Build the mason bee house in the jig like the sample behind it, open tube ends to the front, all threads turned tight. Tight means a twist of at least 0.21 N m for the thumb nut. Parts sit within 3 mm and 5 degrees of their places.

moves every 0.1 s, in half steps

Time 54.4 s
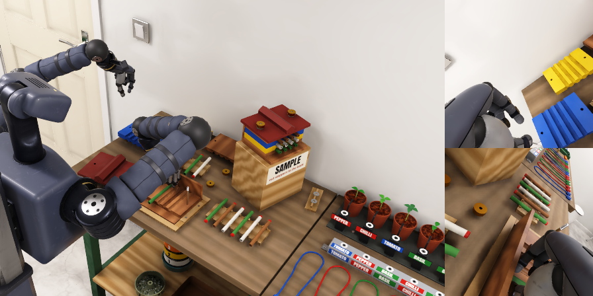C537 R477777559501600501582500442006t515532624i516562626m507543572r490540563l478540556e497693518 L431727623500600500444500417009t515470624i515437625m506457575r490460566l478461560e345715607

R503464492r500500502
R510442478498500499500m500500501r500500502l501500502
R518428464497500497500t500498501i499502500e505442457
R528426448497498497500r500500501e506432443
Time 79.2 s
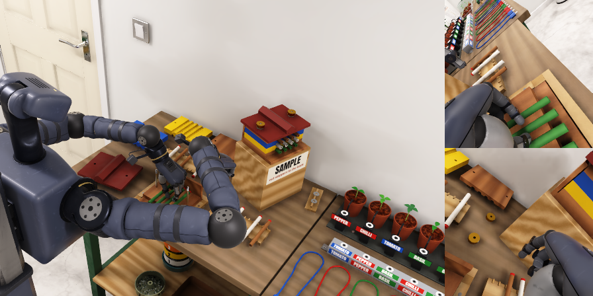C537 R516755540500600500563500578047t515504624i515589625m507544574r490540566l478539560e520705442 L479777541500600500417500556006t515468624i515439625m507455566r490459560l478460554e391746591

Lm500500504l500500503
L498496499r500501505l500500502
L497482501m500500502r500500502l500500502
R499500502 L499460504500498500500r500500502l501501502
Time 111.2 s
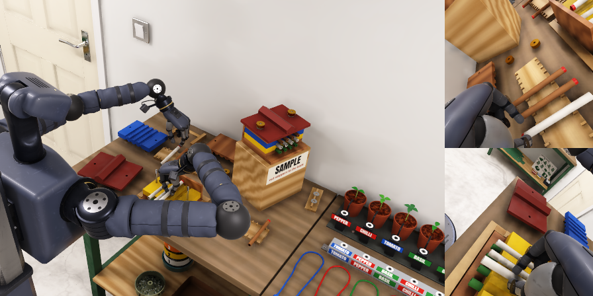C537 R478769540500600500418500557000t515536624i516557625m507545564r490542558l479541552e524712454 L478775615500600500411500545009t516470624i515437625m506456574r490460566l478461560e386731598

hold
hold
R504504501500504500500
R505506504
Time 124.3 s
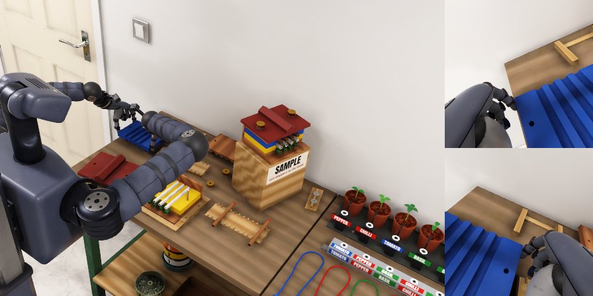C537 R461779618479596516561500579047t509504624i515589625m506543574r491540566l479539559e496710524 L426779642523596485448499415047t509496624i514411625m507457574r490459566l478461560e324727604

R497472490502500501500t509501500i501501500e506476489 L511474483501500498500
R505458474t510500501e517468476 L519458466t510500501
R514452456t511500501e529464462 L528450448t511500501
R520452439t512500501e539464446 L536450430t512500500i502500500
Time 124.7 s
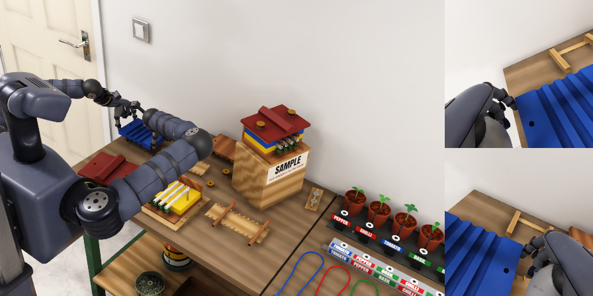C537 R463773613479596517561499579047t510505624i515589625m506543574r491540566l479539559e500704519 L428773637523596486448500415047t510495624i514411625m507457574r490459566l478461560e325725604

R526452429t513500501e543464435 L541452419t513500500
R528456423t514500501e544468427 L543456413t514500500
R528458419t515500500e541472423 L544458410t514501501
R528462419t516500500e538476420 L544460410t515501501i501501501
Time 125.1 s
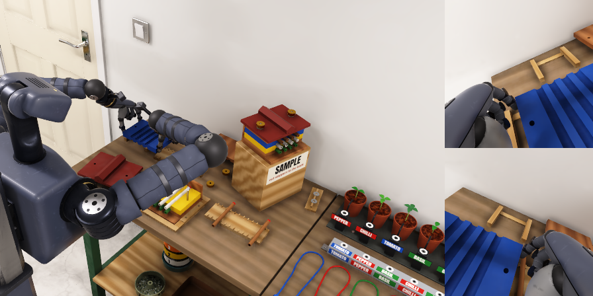C537 R471764596479596517561499579047t510505624i515589625m506543574r491540566l479539559e510697503 L435764621523596486447500415047t510495624i515410625m507457574r490459566l478461560e330721605

R528462419t516500500e536482415 L545462408t516500501
R528464419t517500500e530484413 L545466408t516500500
R529466417 L543466405t508499500i500504500
R527466416 L543466405t506493500i501509500m500500498r500500498l501500498
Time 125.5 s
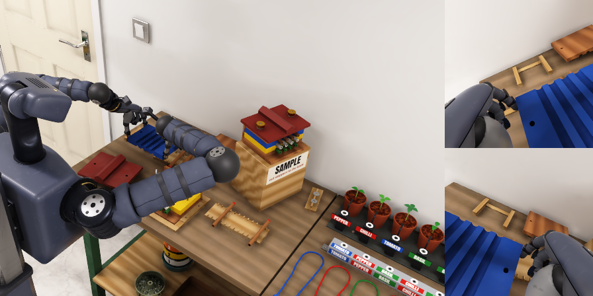C537 R479757578479596517561499579047t511504624i515589625m506543574r491540566l479539559e518695484 L443757603523596486447500415047t510496624i515411626m507457574r490459566l478461560e340718607

R527466416i501500500 L543466405t505487500i501515499m500500497r500500497
R529468417t515502500 L543468407i502512500m500500497l501499497
R529470417e508510398 L542470404t508494501i501505500m500500497r500500497e579470493
R527474416e502516396 L542474404t509501501i501498500m500500497r500500497l501500498e583468488
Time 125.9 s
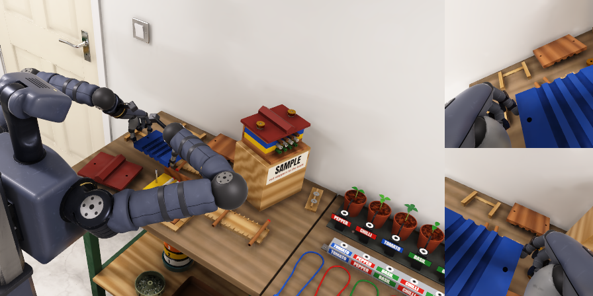C537 R487751560479596517561500579047t515504624i514590625m506543574r491540566l479539559e521697462 L451751585523596486448500415033t506486624i514420625m507457571r490459562l479460557e354713607

R527478414t512502501i502500501e498528395 L540478402t509504501i501496500m500500497l500500498e585474482
R527488414 L540486402t509505501i501496500m500500497r500499498l500500498e589478479
R526498418 L540498408t509506501i501496500m500499499l500499499
R520516435t508501500 L532516424t509507501i501496500m500500501r500499501l500500501
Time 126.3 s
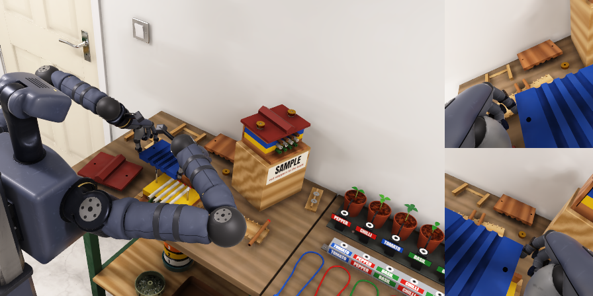C537 R494748542479596517561500579047t514505625i514590626m506543574r491540566l479539559e520706439 L459748567523596486448500415035t505487624i514417625m507457567r490459560l479460554e372708603

R510530455t503506500i501494500m500500499r499500499l500500499 L525530443t510507501i502496500m500500502r500500502
R502536477t502513500i501487500m500500497r500500497l500500498 L514534467m500500503r500501503l500501502
R496528492t503520499i502481499l501500497 L508528484l500500502
R492516499t505514499i502485499m500500497r500500497 L505516493i501497500m500500502r500500502
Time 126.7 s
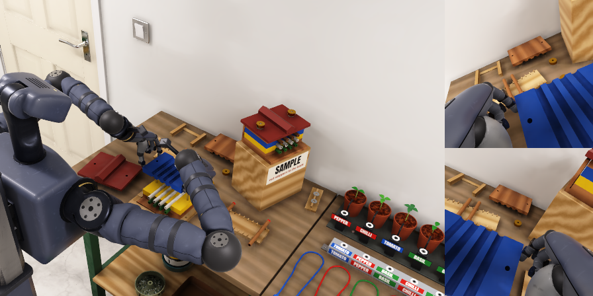C537 R497755535479596517561500579034t509513624i514581626m506543571r490540564l479539558e518713431 L462755560523596486448500415039t508490624i514415625m507456570r490460563l478461556e379711601

Rt506504500i502495500m500500497r500500497l501501497 Lt507505500m500500502
Rt505495501i502502501m500500497 Lr500500501l501500501
Rt505493501i501505501m500500497r500500497l500500498
Rt505491501i501506500m500500497r500501498l500501498 L504498495r500500501
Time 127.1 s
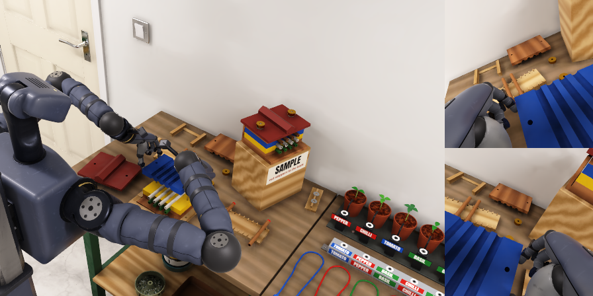C537 R497755535479596517562500579029t509517624i514579626m506543568r491540561l479540555e518713430 L462755559523596486448500415042t508492624i513414625m507456572r490459564l479460558e379712601

R492498499503498499500t506491501i502507500m500501499l499501499 L503498491501500498500m500500501
R493498495505498498500t506492501m500500501r499501501l500500501 L500498487503500497500l500500501
R492502497i502505500m500500503r499500502l500499502 L502502488
R492506499502498501500t506494500m500500503r500500503l500499503 L503506491
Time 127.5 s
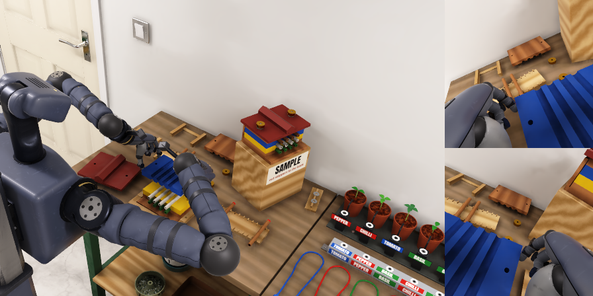C537 R497756534480596519561497579038t509511625i514584626m506544568r490541560l479540555e517714429 L461756558524596488448502415043t508493624i513414625m507456573r490459565l479460559e380712601

R493510502m500500503r500500503 L504508495499500497500
R492510504i501503500m500500503l501500502 L503510497
R492510504r500500502 L503510497
R493510502 L504508495
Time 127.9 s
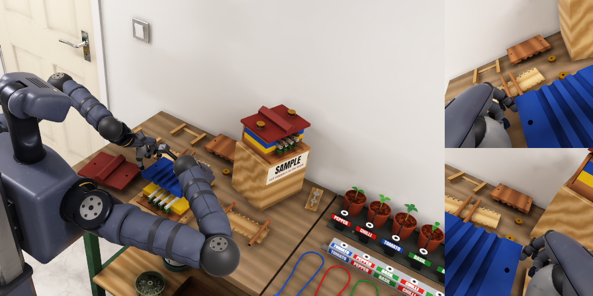C537 R496758534480596518561498579040t509509624i513586626m506544572r490540563l479539557e517715429 L461758558525596487448502415043t508493624i513414625m507456573r490459565l479460559e380713601

Rm500500501l500500501 L504504495
hold
Rr500500501
hold
R493500502 L504500495
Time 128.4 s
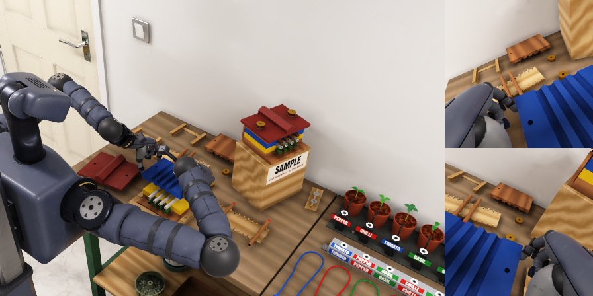C537 R496759534480596518561498579041t509509624i513586625m506544572r490540565l479539558e517715429 L461759558525596487448502415043t508493624i513414625m507456573r490459565l479460559e380714601

R493510502 L504508495
R491518501m500500501 L504518495e505502498
R491524501 L504524495e504510500
R493524502i502502500 L503524497e505512498
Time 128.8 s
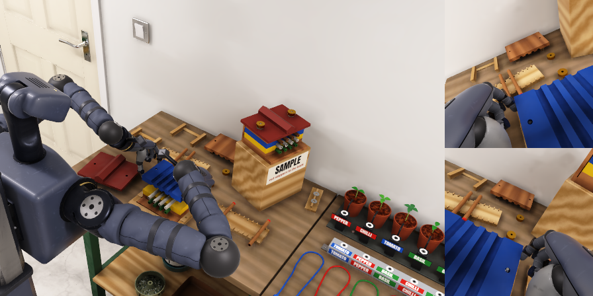C537 R496763534480596518561498579041t508509624i513587625m506544573r490540565l479539558e517716429 L461762558525596487448502415045t508494623i513412625m507456573r490459565l479460559e380715601

R493526502500500500500 L503530497501500498500
R492526504 L503530497
R492524504501500498500 L503528497499500497500
R493526502 L503526497
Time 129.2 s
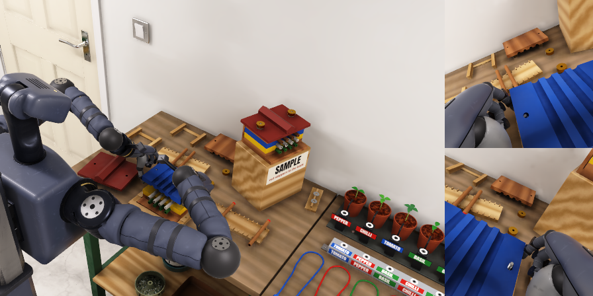C537 R496768534481596519561497579044t509507624i514589625m506544573r490540565l479539558e518717429 L462768558526596488448503415046t510495624i514411625m507456573r490459565l479460559e380718601

R493526502 L503524499
R493524502 L503522499
R498514499 L500514500501500498500
R501506496 L495504502
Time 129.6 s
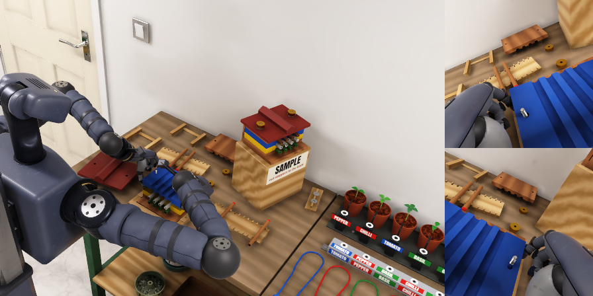C537 R497772534481596519561497579045t510506624i514589625m506544573r490540565l479539558e518717430 L461772558527596488448504415046t511495624i514412625m507456573r490459565l479460559e380721601

R507500492t505499500 L489500507
R512500490 L483500511
R517498487t503498500i500501500m500500501r500500501l500500501 L480498514t502501500i501499500m500500501r500501501l500501501
R520494486 L479496516
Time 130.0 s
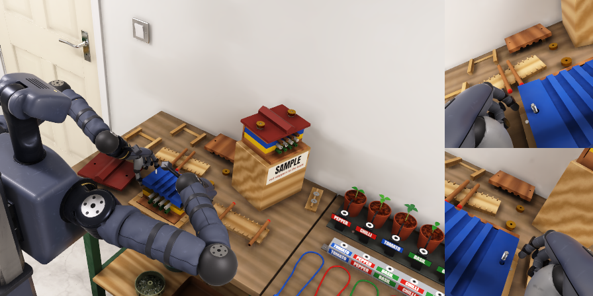C537 R499771532481596519561497579046t515505624i515589625m506544574r490540565l479539559e516719426 L458772561527596488448504415046t515495624i515412625m507456574r490460565l479461559e376722603

R516488491 L481494516501502503500i500499500e473486509
L488496510
hold
hold
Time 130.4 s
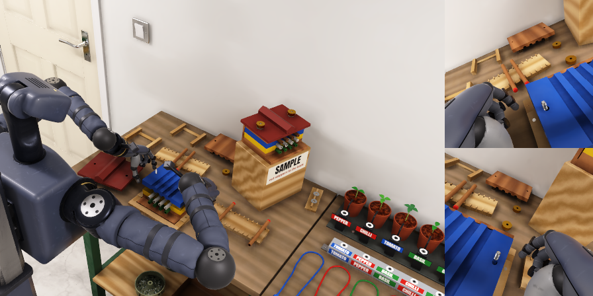C537 R501770531481596519561497579047t515504624i515589625m506544574r490540566l478539559e515720424 L456771563526596488447503415047t515496624i515411625m507456574r490460566l479461560e372720604

L500494500t500497500i500503500
L500484500t499494500i500506500
L500476500500502500500i500506500
L501472498t500494500i500506500
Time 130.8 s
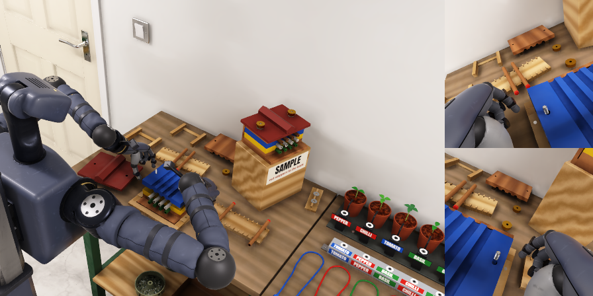C537 R501770531481596519561497579047t515504624i515589625m506544574r490540566l478539559e515720424 L456768563526596488446503416039t515491624i515417625m507456574r490460566l479461560e372718604

L503466499502506501500t500495500i500506500
L505460498501510503500i500505500
L508456496502516505500t500496500i500505500
L511458493502524505500i500505500
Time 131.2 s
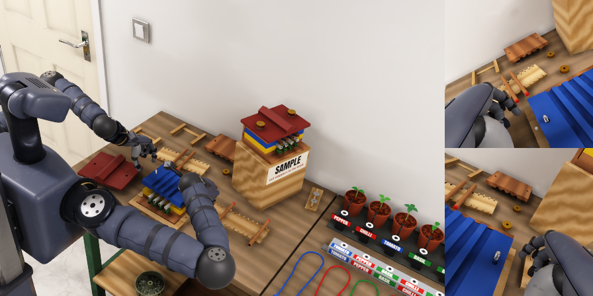C537 R501770531481596519561497579047t515504624i515589625m506544574r490540566l478539559e515720424 L457759562522597487439503421031t515486624i515423625m507456574r490460566l479461560e372714604

L516464491504530506500t500496500i500504500e494470500
L516472491506534507500t500496500i500504500
L519482490506536507500t500496500i500504500
L517488489506536507500t500496500i500504500
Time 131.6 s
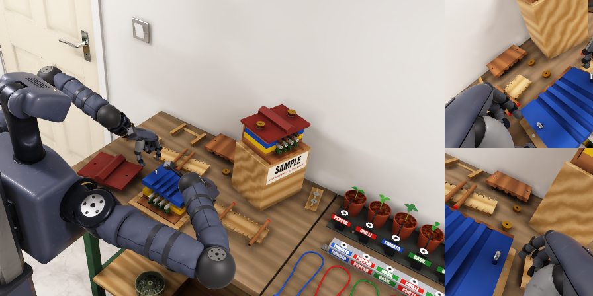C537 R501770531481596519561497579047t515504624i515589625m506544574r490540566l478539559e515720424 L460754560514598486421502439024t515481624i515428625m507456574r490460566l479461560e371709604

L517492489506536507500t500496500i500504500
L517494489509536505500t500496500i500504500
L517496487509538505500t500496500i500504500
L517496487509538505500t500497500i500504500
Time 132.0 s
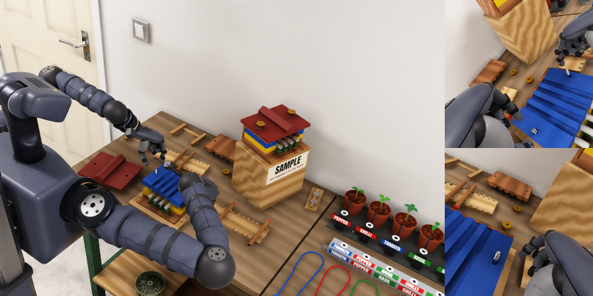C537 R501770531481596519561497579047t515504624i515589625m506544574r490540566l478539559e515720424 L464753557505599490407501463017t515477624i515433625m507456574r490460566l479461560e373708603

L517496489508536503500t500497500i500504500
L517498489508536503500t500496500i500504500e510494495
L517502489509536503500i500504500
L517506487510536502500t500496500i500504500
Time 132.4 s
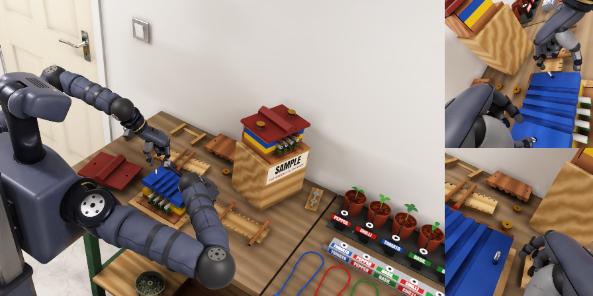C537 R501770531481596519561497579047t515504624i515589625m506544574r490540566l478539559e515720424 L467753555501600496401500489011t515473624i515437625m507456574r490460566l479461560e376707602

L515514488508532501500t500496500i500504500
L510520491506526500500t500496500i501505500
L506524496504518500500t500496500i501505500
L503522497502510501500t500496500i501505500
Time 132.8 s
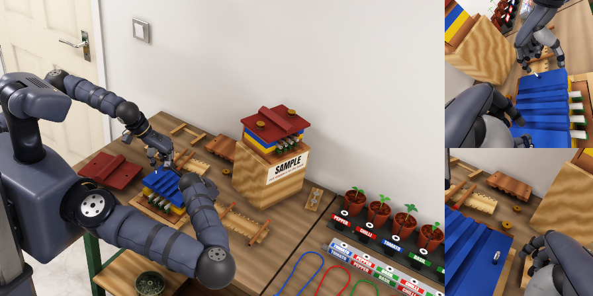C537 R501770531481596519561497579047t515504624i515589625m506544574r490540566l478539559e515720424 L470757554500600500400500507004t515468624i516443625m507456574r490460566l479461560e378710601

L501518498t499496500i500505500
L500514500t500496500i500505500
L500508500501500498500t500496500i500505500
Lt500496500
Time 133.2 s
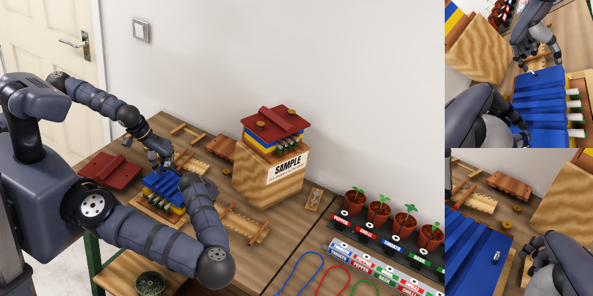C537 R501770531481596519561497579047t515504624i515589625m506544574r490540566l478539559e515720424 L470760553500600500400500508000t515463624i516448626m507456574r490460566l479461560e379712601

Lt500496500
Lt500496500
Lt500495500
L497504501t500498499i500502499
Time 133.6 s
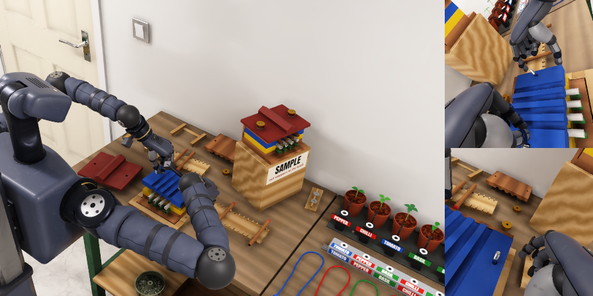C537 R501770531481596519561497579047t515504624i515589625m506544574r490540566l478539559e515720424 L470760553500600500400500508000t515461625i517449625m507456574r490460566l479461560e379712601

L497508501499500502500t501495498i501504498m500500498r500499499l500499498
L500510500t500496499i500502500r500499498
L500510500i500501500
L500510500t500494499
